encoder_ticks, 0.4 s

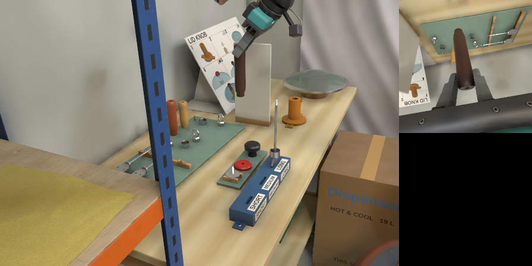R joints -15 -16 111 2 48 -4, 606 150 301, 57 18 -80, -31 95 0, 28. Camera -19 897 545, 66 -61 -44, -70 -71 -6
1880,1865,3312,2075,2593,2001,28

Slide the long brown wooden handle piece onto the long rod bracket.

1802,1766,3323,2060,2685,2031,0
